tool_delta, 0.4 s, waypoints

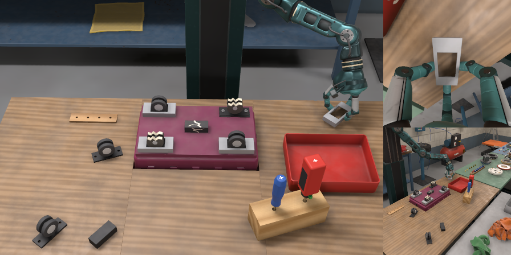R 469 1071 1120, -1 100 -1, -24 1 97, 50, tips 0 -33 152, 29 17 152, -29 17 152. Base. Camera 1096, -1 72 70, 100 1 0

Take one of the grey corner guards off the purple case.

R500498510500499500486t500534484i464477476m536478478 B500500500
